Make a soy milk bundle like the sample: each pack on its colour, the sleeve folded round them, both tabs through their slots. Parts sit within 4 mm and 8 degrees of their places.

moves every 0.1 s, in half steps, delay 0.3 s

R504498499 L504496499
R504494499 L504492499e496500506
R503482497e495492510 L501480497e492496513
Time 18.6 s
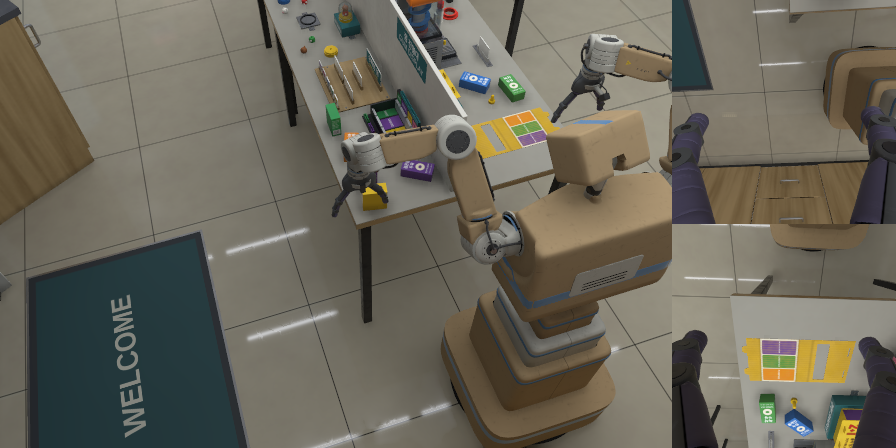C554 R663826578500600500404500471126t500426646i500574647e705761539 L501838508500600500596500528126t500575646i500426647e558765501

R503466497e493480515 L501466497e489486517
R503454497e490468508 L503454497e490474512
R501444497e483458495 L503444497e487468507
R501446497e482456492 L503444497e489466504
R501450497e487458494 L502450499e494462500
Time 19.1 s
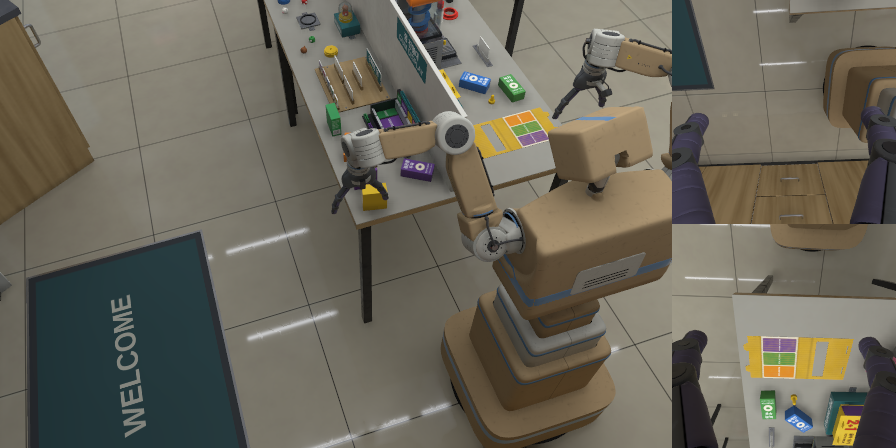C554 R663820578500600500404500472126t500426646i500574647e705759540 L501833508500600500596500528126t500575646i500426647e557764503

R504454499e493458498 L503452501e497458497
R504456499e496460499 L504454499e497460499
R504456499e494460500 L504454499e497460499
R504458499e494462500 L502456499e497460497
R502462499e497464503 L502460499e497462499
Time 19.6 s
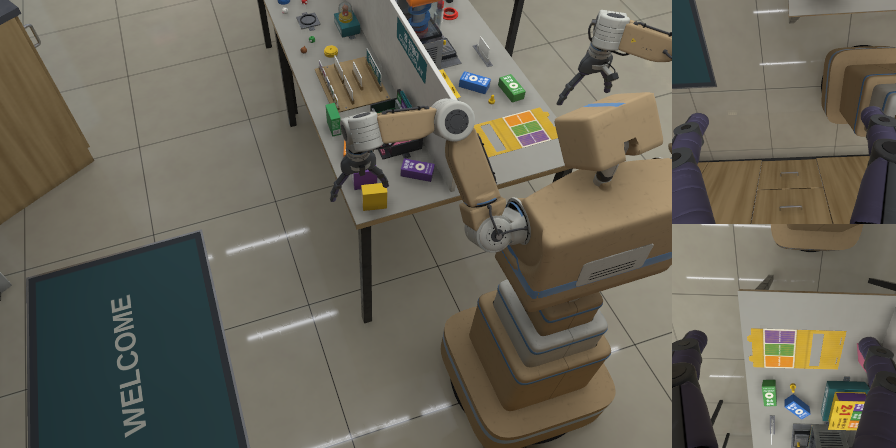C554 R663807578500600500404500471126t500426646i500574647e702747538 L501819508500600500596500528126t500575646i500426647e556753503

R502472499e506468511 L503470497e500468506
R504486499e506482511 L503484497e501484508
L504494499
hold
hold
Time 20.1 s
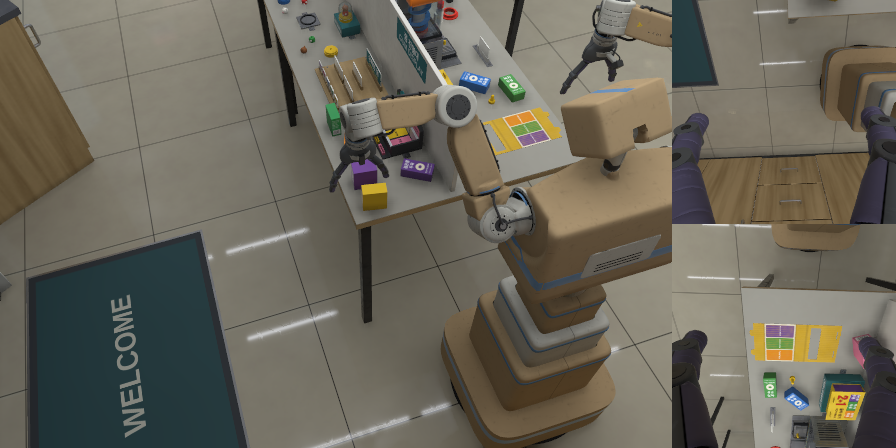C554 R663797578500600500404500471126t500426646i500574647e703735540 L501810508500600500596500528126t500575646i500426647e555741504

hold
R507494495501500502500t500503500i500497500 L470492511481498524500t500497500i500504500e525518536
R508494493t500505500i500495500 L437492525460496548500t500495500i500505500
R508496497499500503500e507496495 L422492543449498561500t500495500i500505500
R504498499497500503500t500504500i500496500e504496494 L416492557450504567500t500496500i500504500
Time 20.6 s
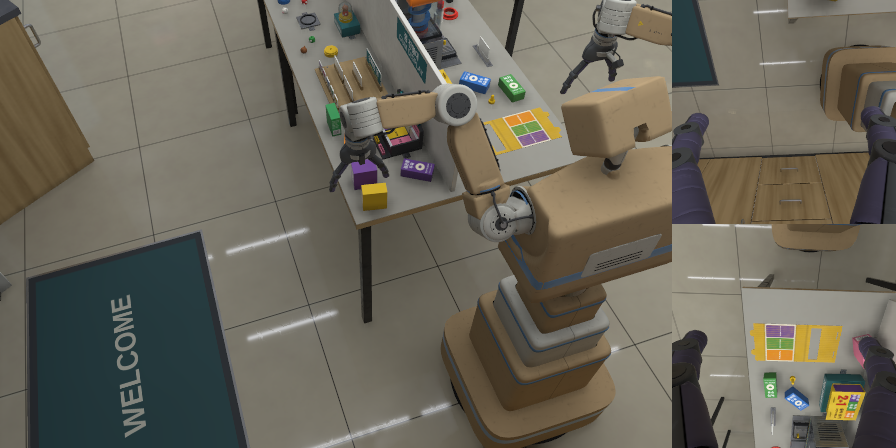C554 R663797577500600500404500471126t500426646i500573647e704735539 L498810508494600494595507529126t500574646i500427647e557743506

R501498497497500503500t500502501i500496501e503498497 L417494570450512569500t500498501i500504501
Rt500509502i500485503e504500499 L420496580448518569500t500491502i500515503
R503496497499500504500t500502501i500496501 L425496593450524573500t500499501i500504501
R503498497498500505500t500508502i500487502 L431498603452530574500t500493501i500512502
Rt500499499i500502499e501500497 L439496609454536574500t500503498i500493498
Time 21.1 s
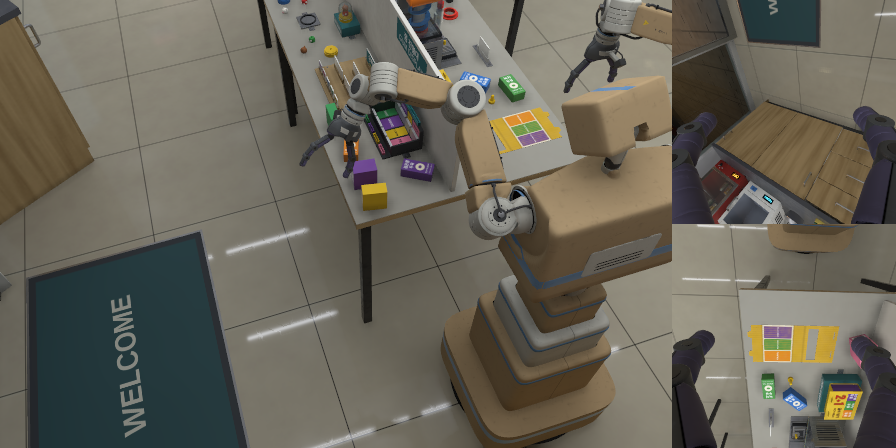C554 R663797578498600498404497471114t500433647i500564648e706734538 L474808523441568456573568506114t500567647i500436648e568770530

R501498497499500503500t500497498i500507498 L445496613453540576500t500503498
R501496496499500503500 L457496617454546578500
R501498496497500503500i500507498 L468496620456554579500
R501498497498500505500e505500502 L487498617455560578500
L503502616455566576500
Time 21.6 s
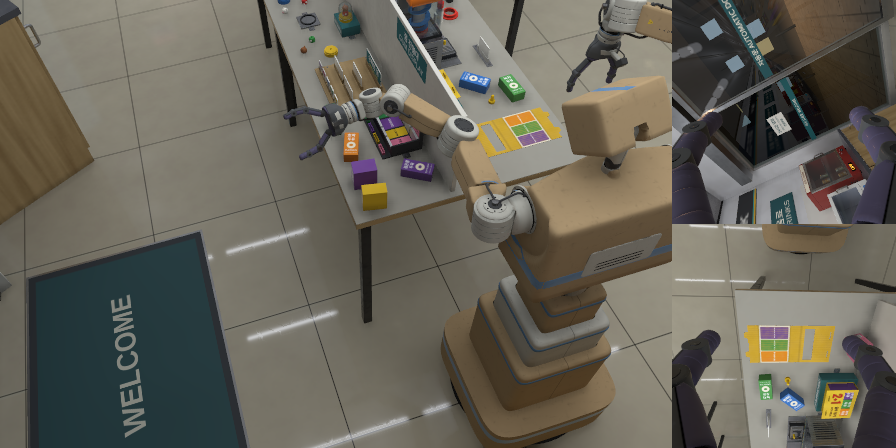C554 R664797578495600497404494472110t500435647i500562648e708734538 L457806550407501464517590460113t500566646i500436648e569803535

R503498497499500503500 L522510605455572571500
R501500497499500504500 L536522595453578566500
R502500499499500504500 L550534580449582554500
R502498499499498504500 L558542560447580542500
L557548539451570528500
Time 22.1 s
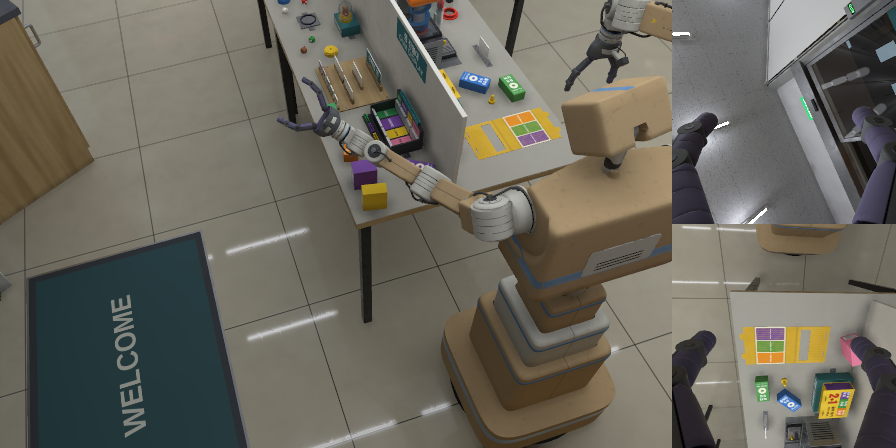C554 R663797577491599495405490472116t500433646i500566647e711734539 L458805585433436536428546448117t500567646i500434647e546836515

R502500499501500502500 L548550517453558517500e428454453
R502502499503500501500 L549546512455552512500e441440472
R502500499 L551546505452550509500
R503500501502500499500 L552554496448546502500
R502500499504500499500 L561562491442546497500
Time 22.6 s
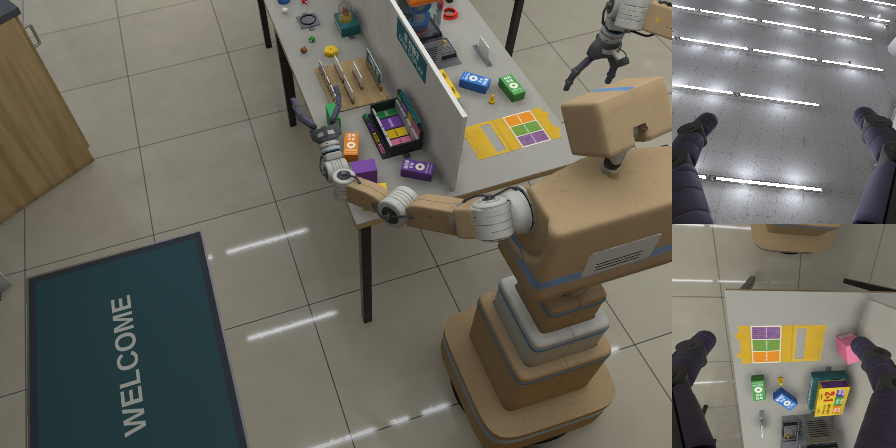C554 R663797578489599496405488471116t500433646i500566647e713734540 L473819598486453587401512490117t500567646i500434647e525829500

R502500499503500497500 L569570486439542494500
R504498499502500495500 L582578481429540491500
L594584477424536489500
R504498499501500496500 L599580473427528492500
R504500499502500495500 L608572474433524496500
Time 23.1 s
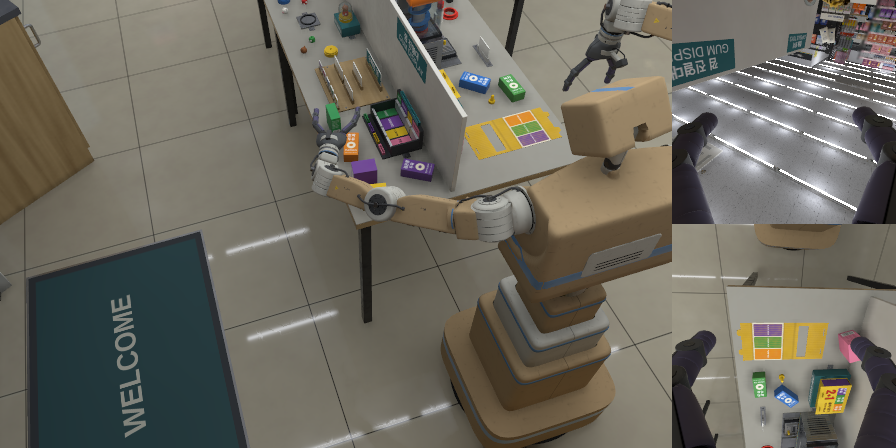C554 R662797578491600498405491471116t500433646i500566647e712734540 L488837598520497598404518520117t500567646i500434647e519821496

R503498497502500495500 L610566474437520501500
L612560475440518511500e507502514
R503498497501502496500 L612552475445516518500e507494519
L610542475451514524500e509484526
R503498497501500496500 L610534475456516533500e517476541
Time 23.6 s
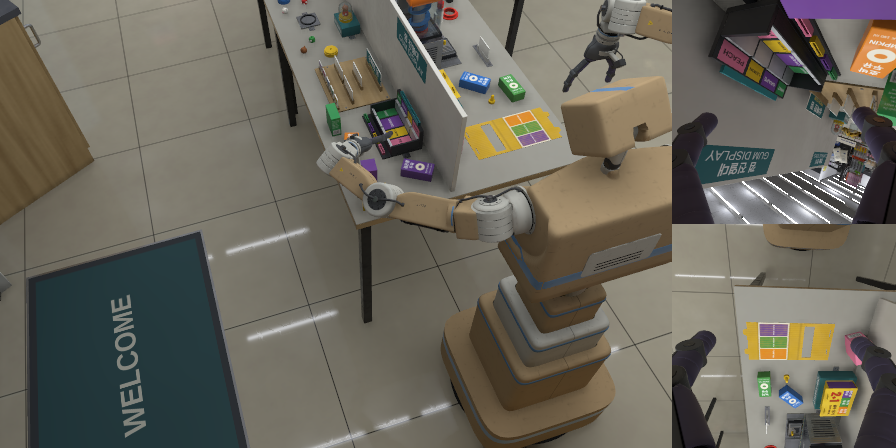C554 R663797578495600499405495470116t500433646i500566647e709733538 L515860592541553575410537523117t500567646i500434647e518818496

R505498496501500496500 L606520477466516546500e522470550
L605508479475518560500e528458556
R503498497501500497500 L577498483486514550500e529462551
L535494492496506525500e520482531
Le506492511
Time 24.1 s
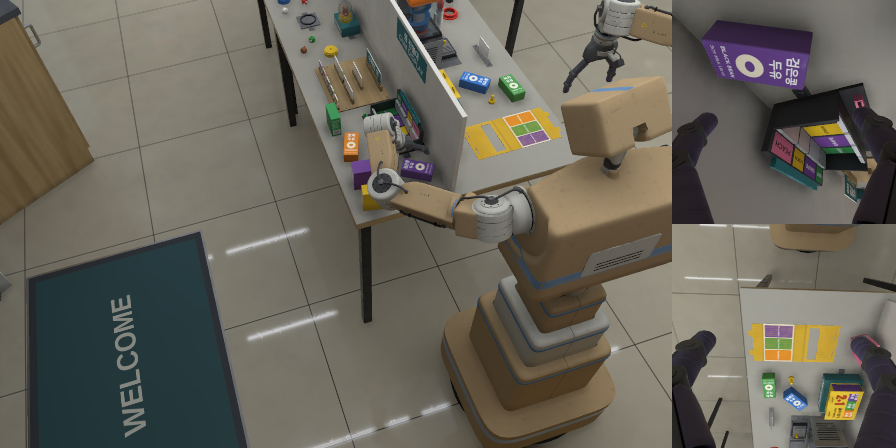C554 R663797578499600499404499471116t500433646i500566647e705733536 L545871585519590540404509525117t500567646i500434647e522812506

hold
hold
hold
hold
hold
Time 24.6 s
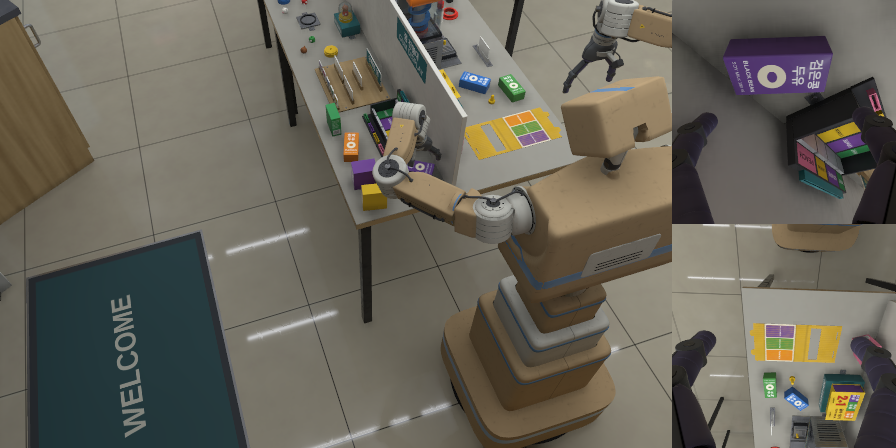C554 R663797578500600500404500471116t500433646i500566647e703733536 L549871584510592538404499527117t500567646i500434647e524809509

R505498496 L505494496
R506498494
hold
hold
hold
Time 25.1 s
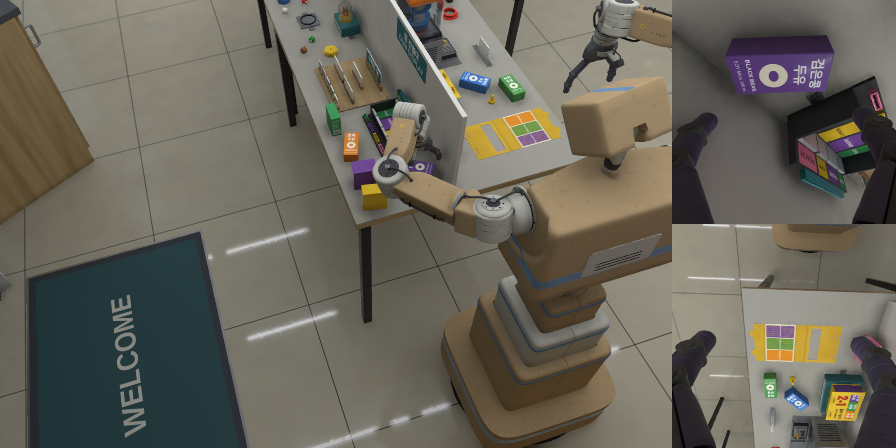C554 R663797578500600500404500471116t500433646i500566647e704733535 L550870584510592538404500527117t500567646i500434647e524809509

L504518494498502501500
L507540489e501514497
L505560490e500520494
L502568493
L501556496500502500500
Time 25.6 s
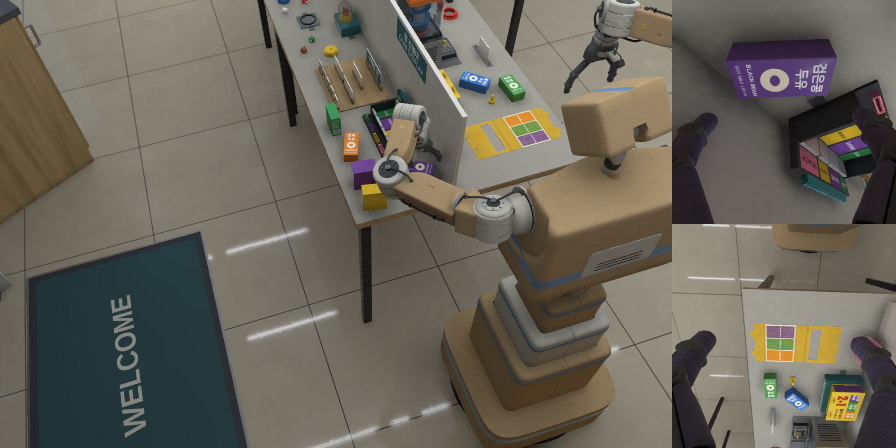C554 R663797578500600500404500471116t500433646i500566647e704733535 L550875583511592537404500528117t500567646i500434647e524811508

L503540497
L503518497
hold
hold
hold
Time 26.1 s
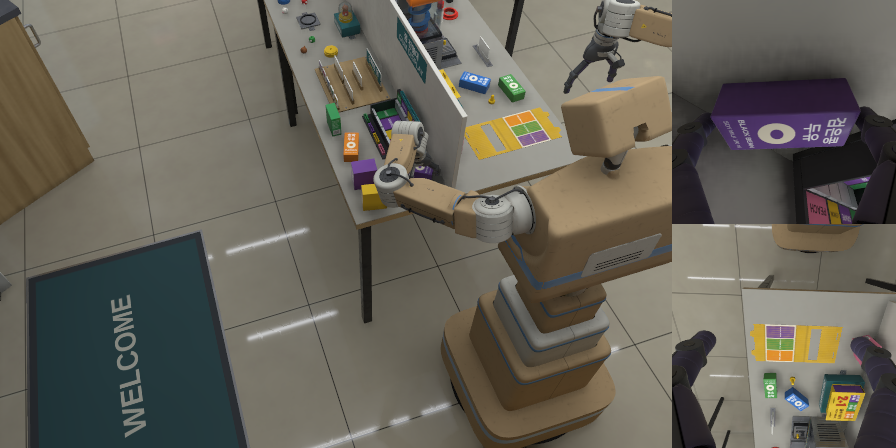C554 R663797578500600500404500471116t500433646i500566647e704733536 L550888582511592537404500529117t500567646i500434647e524816507

L502498499t500486500i500511500
hold
Lt500489500i500511500
Lt500503501i500501501
Lt500499501i500508502
Lt500494502i500514503
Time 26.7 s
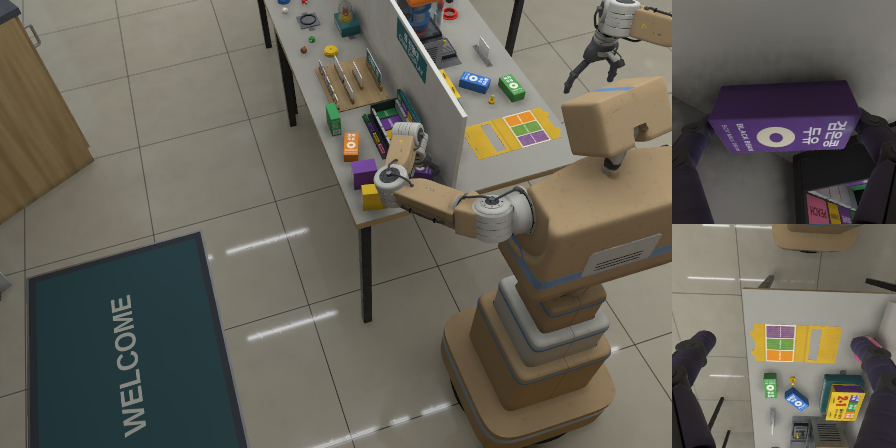C554 R663797578500600500404500471116t500433646i500566647e704733536 L550888582511592537404500529102t500558646i500440647e524817507

L501484497t500492501
L501462497t500489501i500515501
L502434499
L503408501e496444512
L503394501500498500500e493416509
L499392503e498408511
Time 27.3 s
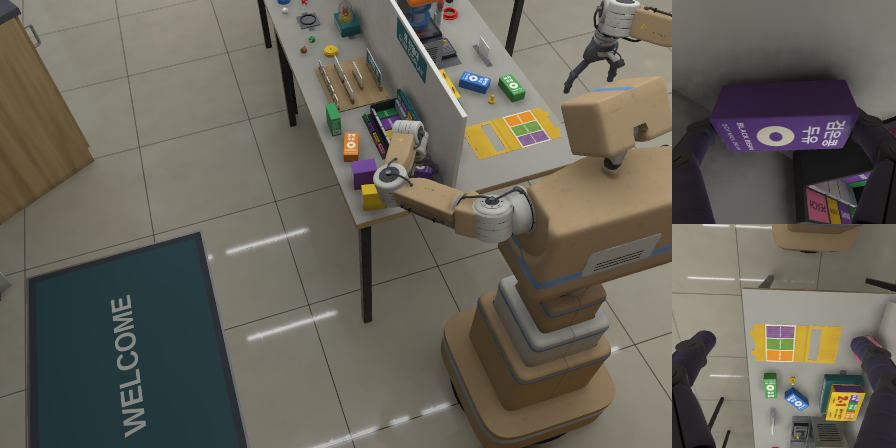C554 R663797578500600500404500471116t500433646i500566647e704733535 L550884582511592537404500529099t500558647i500443648e523813507

Re497502503 L495404504500498500500e503420508
L498426505e505440507
L499452504e506458504
L502480499500500500500
hold
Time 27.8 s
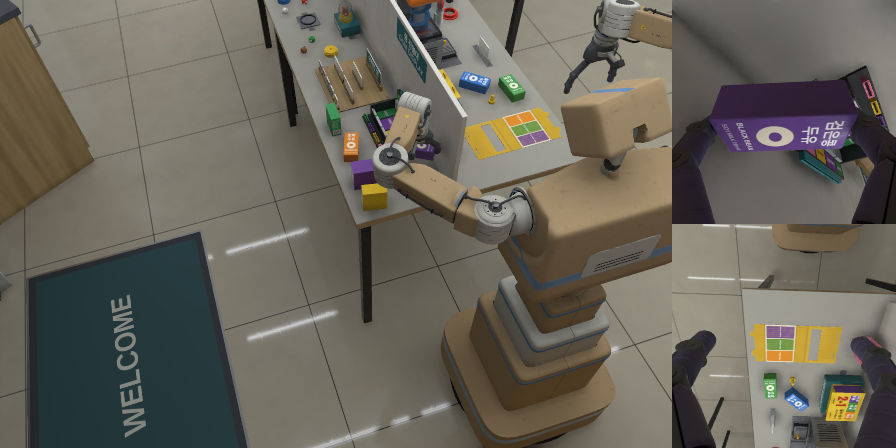C554 R663797578500600500404500471116t500433646i500566647e704733535 L549858583510592538404500528098t500558647i500443648e522793508

hold
hold
B501502502
B502509509
B505520518
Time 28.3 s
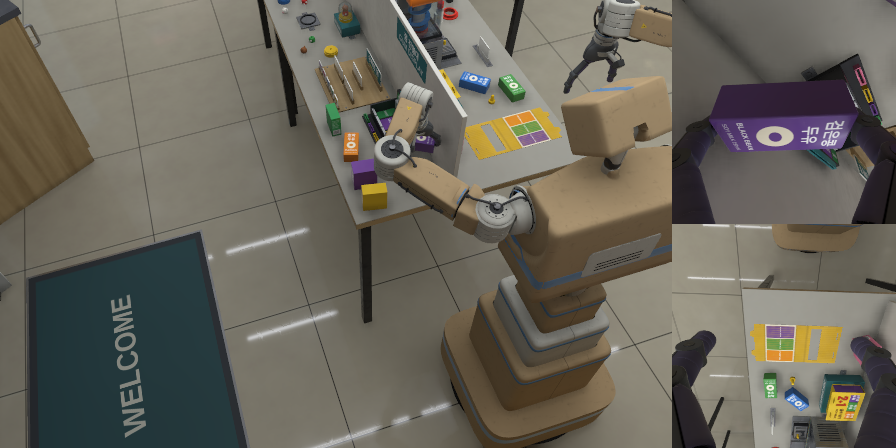C554 R663797578500600500404500471116t500433646i500566647e704733535 L549855584511592538404500528098t500558647i500443648e523791508

B507531528
B509540537
B511547544
B512554551
R501498497 B513559556
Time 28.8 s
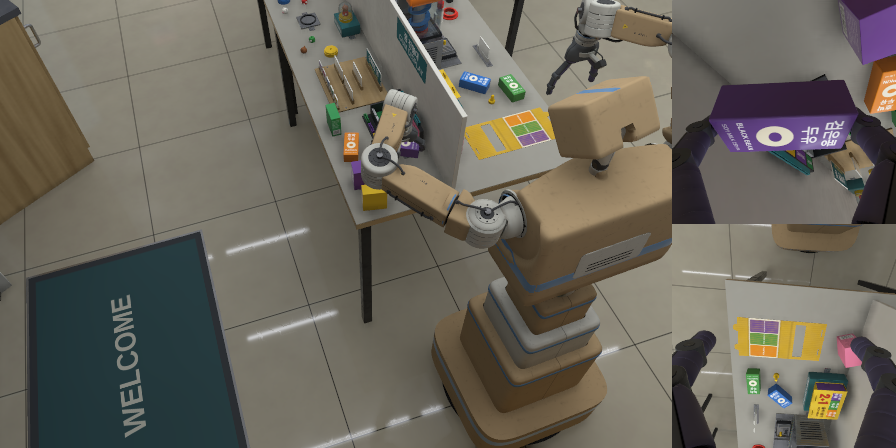C554 R642797578500600500407500463116t500433646i500566647e686733539 L528855574507592538402500520098t500558647i500443648e508791497

B513564560
B513565561
B514565561
B514565561
B513560556
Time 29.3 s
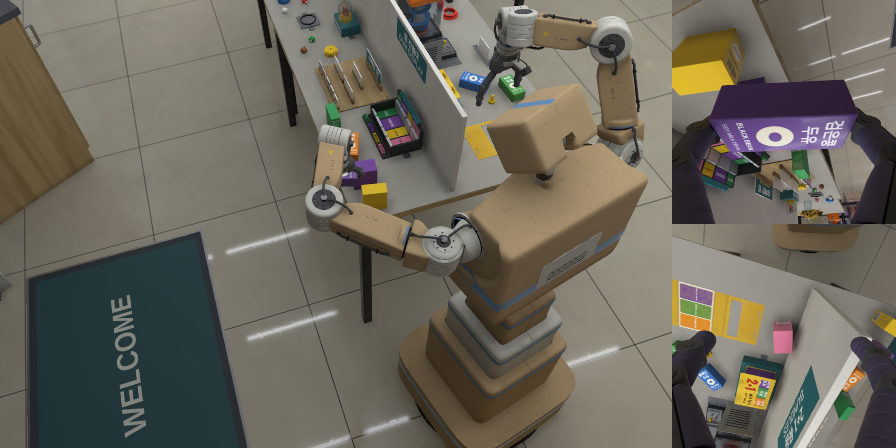C554 R588797569501600500417500445116t500433646i500566647e640733541 L477855542499592539400500499098t500558647i500443648e474791462

B512555551
B511549546
B509542540
B507533531
L504496501 B505522520
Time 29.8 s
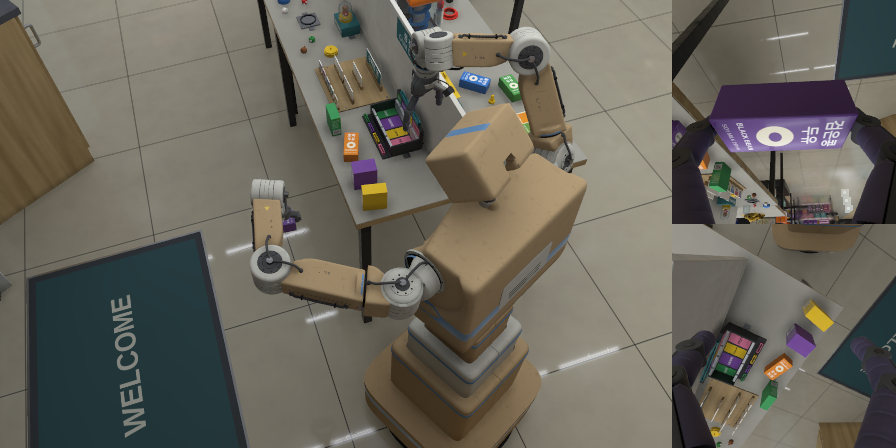C554 R538797551501600500430500429116t500433646i500566647e595733534 L435855501491592538402500478098t500558647i500443648e448790422

B503511511
B503505506
B509507511
B519514522
B527521533
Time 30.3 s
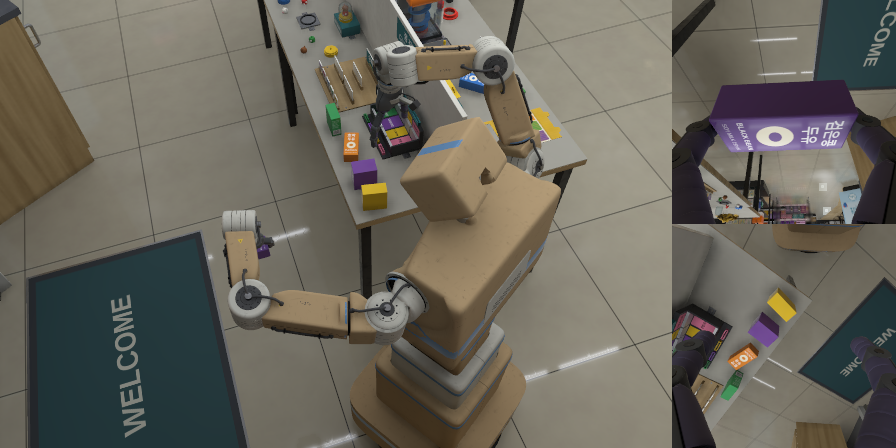C554 R522797542500600500435500424116t500433646i500566647e580733529 L423855485488592537404500471098t500558647i500443648e442790407

B532526541
B535528544
B535528543
B530524537
B523519529
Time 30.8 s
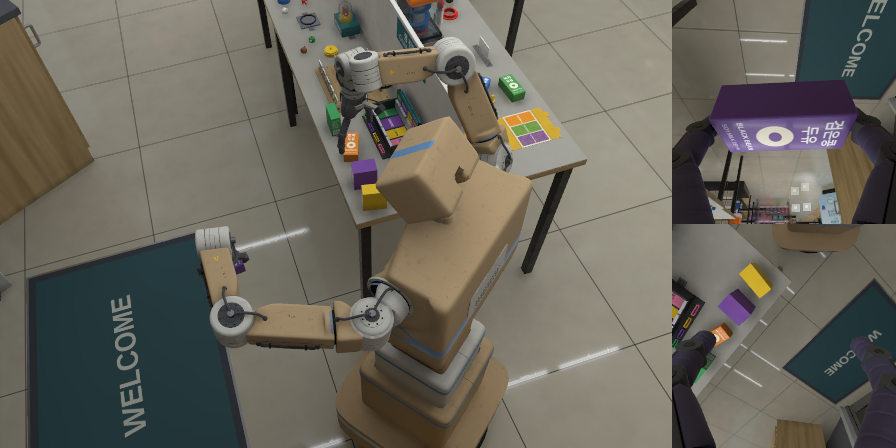C554 R495798537501600500444500417116t500433646i500566647e558733530 L403855469485592536408500461098t500558647i500443648e433791397

B515512519
hold
hold
hold
hold
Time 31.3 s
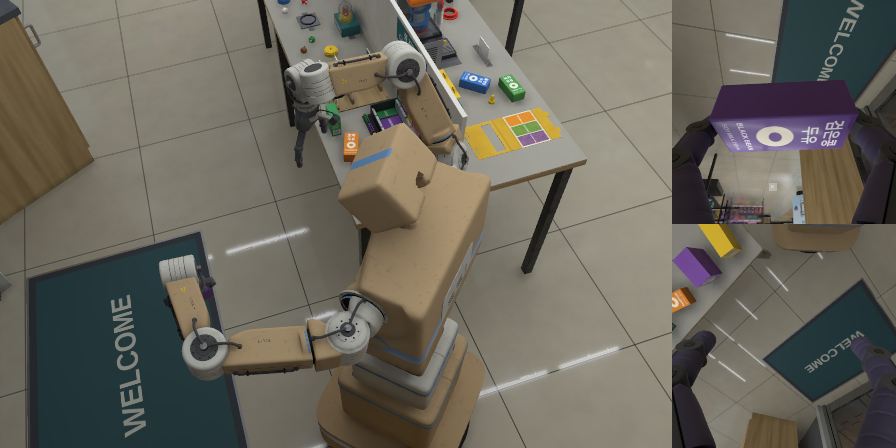C554 R470797528501600500453501411116t500433646i500566647e530733529 L385855451481592534413500451098t500558647i500443648e422790380

hold
hold
hold
hold
hold
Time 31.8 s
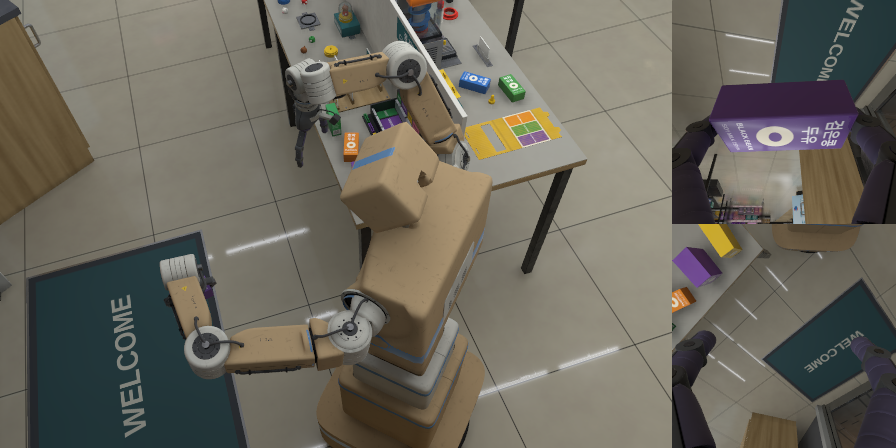C554 R471797529501600500453500412116t500433646i500566647e530733528 L386855452481592534413500451098t500558647i500443648e422791380

hold
R509516520500496500500
R518538545500494500500
R525558570500490500500
R529572587500488500500
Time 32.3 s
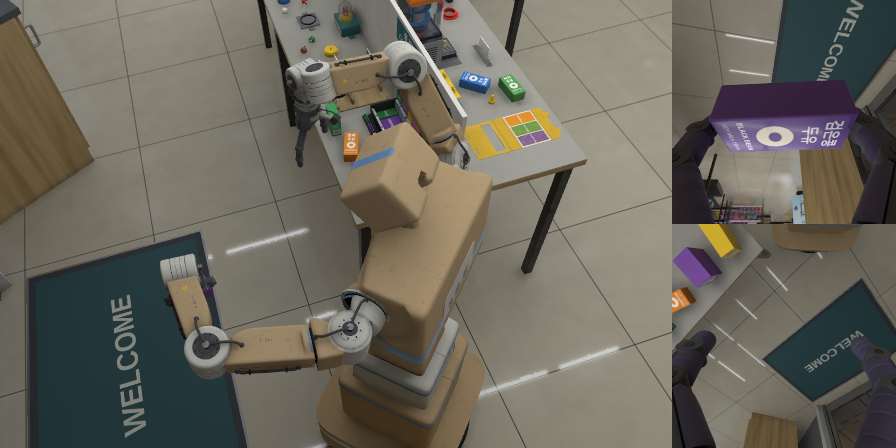C554 R471799530501600500454501411116t500433646i500566647e530733531 L386855452481592534413500451098t500558647i500443648e422791380

R531578593501486502500e515540588
R534580594501486502500
R534582596500486500500e513552578
R534580594500486500500e510554569
R531580593503486501500e508558565
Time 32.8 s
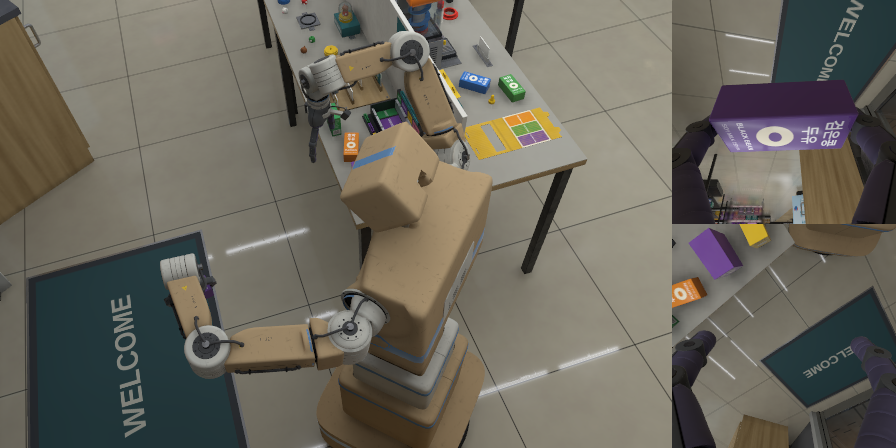C554 R478818553500600500465500406117t500433646i500566647e535742553 L386855452481592534413500451098t500558647i500443648e422791380

R532580595503484501500e508560559
R531578593503486501500e506562551
R529580594503486501500e505570549
R530580596503486501500e500570542
R532580595501486502500e498570535
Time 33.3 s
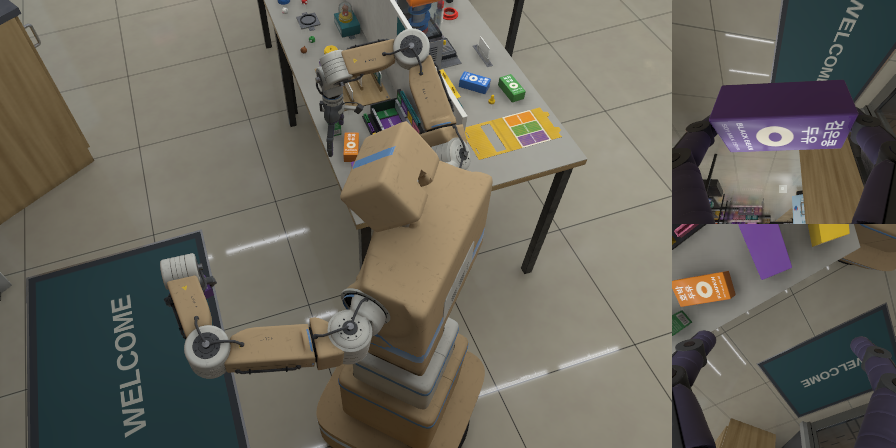C554 R486841579500600499478499402116t500433646i500566647e539757571 L386855452481592534413500451098t500558647i500443648e422791380

R529576592501486502500e491572529
R527574588503486501500e485572522
R523558570503490501500e483554512
R518540551503492501500e481544507
R507516525
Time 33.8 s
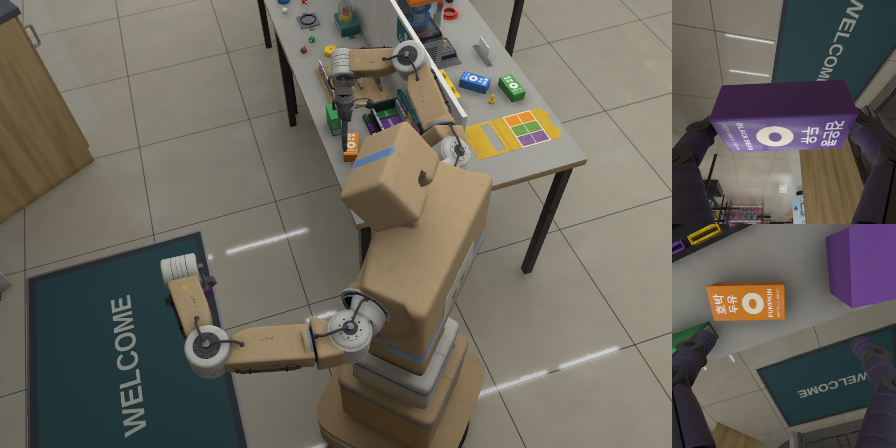C554 R493861602500600499490499400116t500433646i500566647e540773579 L386855452481592534413500451098t500558647i500443648e422791380

hold
R499496496
R499496496
R501500497
R501518496
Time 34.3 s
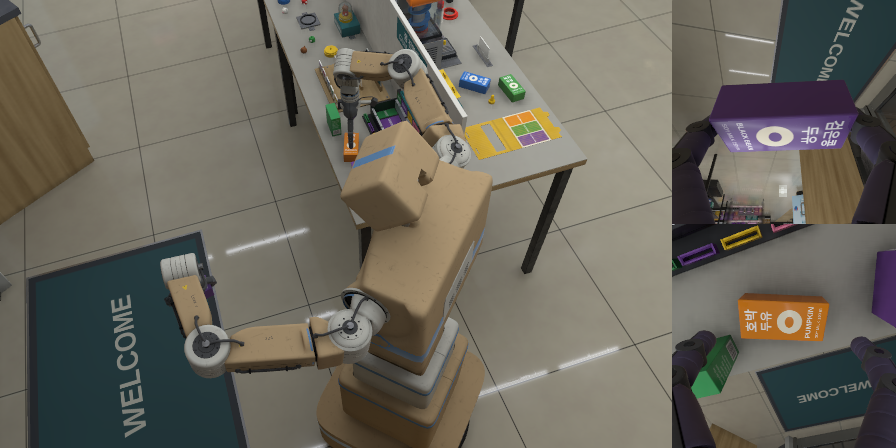C554 R496870612500600499495499400116t500433646i500566647e538782581 L386855452481592534413500451098t500558647i500443648e422790380

R499540496e489536504
R499560496502500499500e484552504
R501568497e484554504
R501556497
R501540497
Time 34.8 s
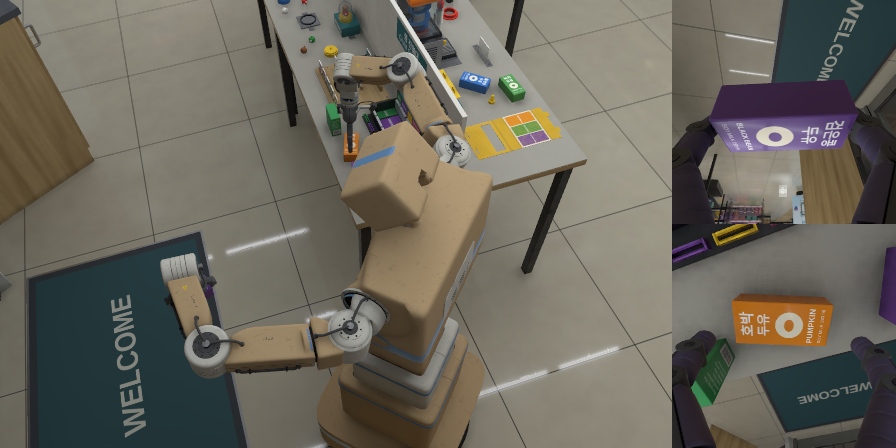C554 R495878612500600500495500400116t500433646i500566647e537788582 L386855452481592534413500451098t500558647i500443648e422791380

R501520497
hold
hold
hold
hold
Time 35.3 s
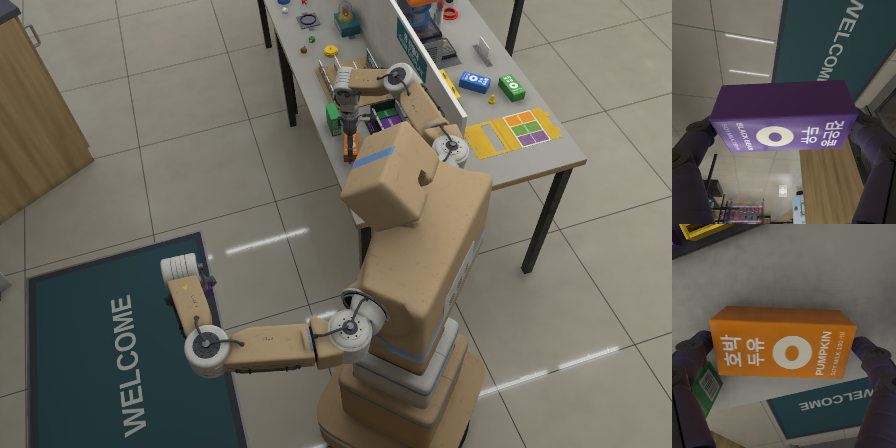C554 R495888612500600500495500400116t500433646i500566647e536795582 L386855452481592534413500451098t500558647i500443648e422791380

hold
R501494496
R500494494
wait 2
Rt500501500i500499500
Rt500513500i500488500
hold
Rt500509500i500493500
Rt500498501i500498501
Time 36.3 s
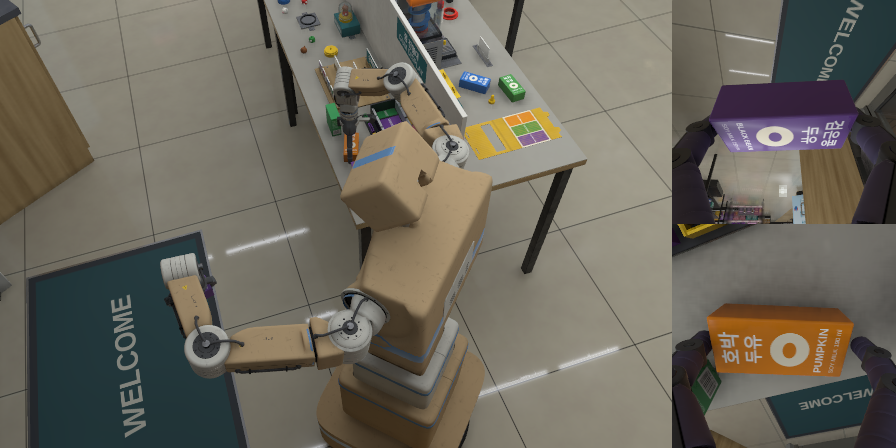C554 R495888611500600500495500400115t500434646i500566647e536794582 L386855452481592534413500451098t500558647i500443648e422791380

Rt500501502i500491503
Rt500505502i500485503
R503480497t500507501i500487502
R504454499t500511500i500486500
R499424492501498502500t500512500
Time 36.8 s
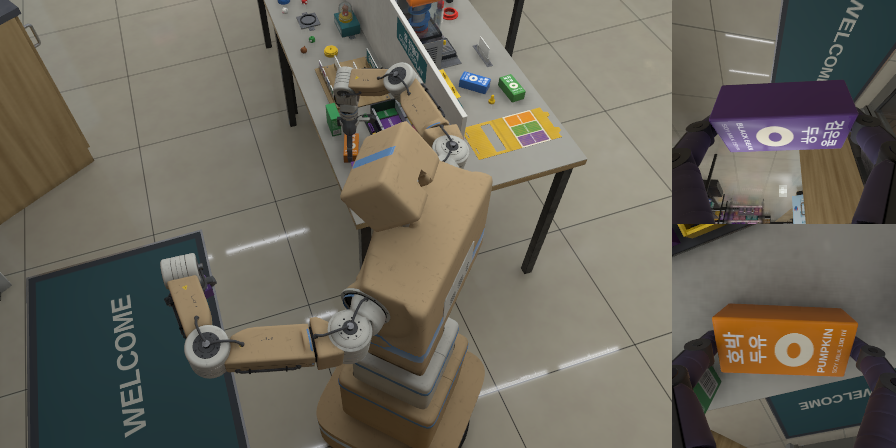C554 R495887611500600500495500400101t500440647i500558648e536794582 L386855452481592534413500451098t500558647i500443648e422791380

R495396480500494500500i500486500
R484392455500486500500t500510501
R469408426500474500500t500509501i500485501e490440484
R460424406499466498500e477438476
R455436397499462498500e468442471
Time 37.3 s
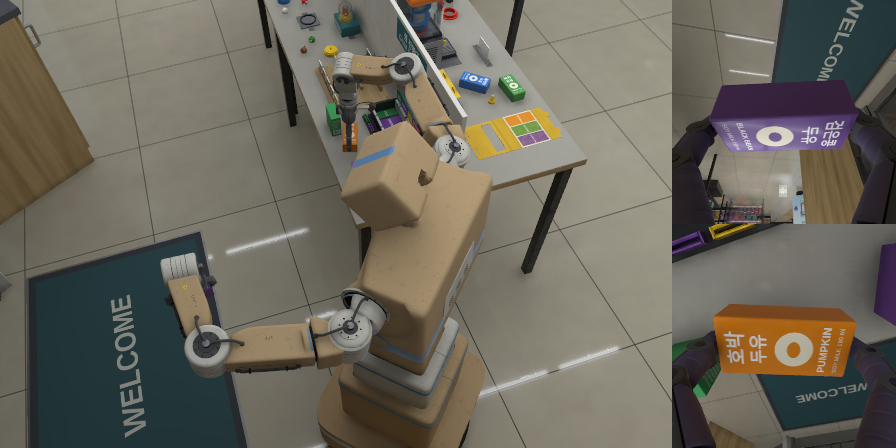C554 R493868607499600501500501400098t500442647i500557647e540784582 L386855452481592534413500451098t500558647i500443648e422791380

R453450393499460498500e462458471
R452462390497460499500e454466467
R450476384497458499500e447464459
R449488382498456501500e440472456
R450502384498456501500e436488457
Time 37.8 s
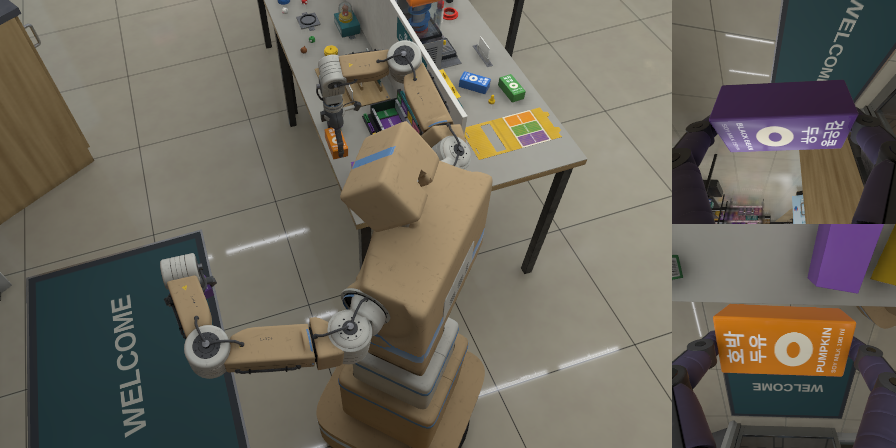C554 R481852581500600501535501406098t500442647i500557647e533770575 L386855452481592534413500451098t500558647i500443648e422791380

R451516388498458501500e429502455
R453530392498460501500
R454544395498460501500
R456554401498462501500
R461560408498466501500
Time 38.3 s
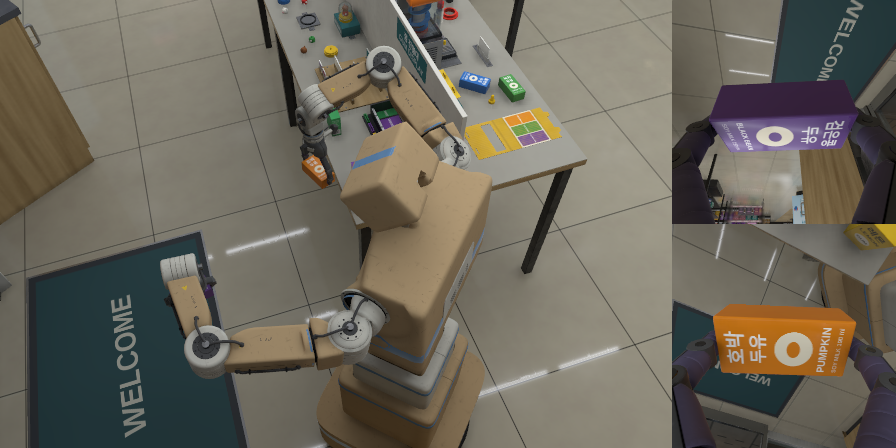C554 R468854553500600501566501425098t500442647i500557647e521766566 L386855452481592534413500451098t500558647i500443648e422791380

R468556422501470502500
R476542445501478502500
R486524467499488503500
R498506488498496501500
hold
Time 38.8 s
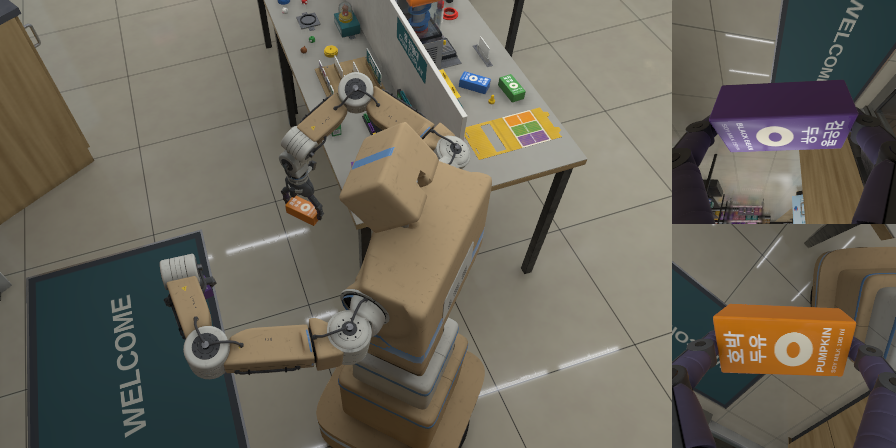C554 R456870527500600501587500451098t500442647i500557647e500776550 L386855452481592534413500451098t500558647i500443648e422791380

hold
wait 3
R503498503
R504498505
hold
hold
